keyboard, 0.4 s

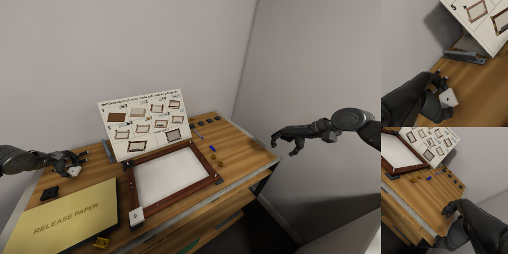R 398 397 388, 0 100 0, -61 -1 79, 51, tips 15 14 124, 24 80 125, 7 80 126, -10 40 66, -22 39 59. L -526 486 347, 0 100 0, 18 0 -98, 40, tips 15 -18 124, 24 -73 125, 7 -73 125, -10 -41 62, -21 -40 56. Base. Head 0 30. Camera 531, 0 59 81, 100 0 0

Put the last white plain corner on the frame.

R> x1 L> d45 r36 s1 q1 x15
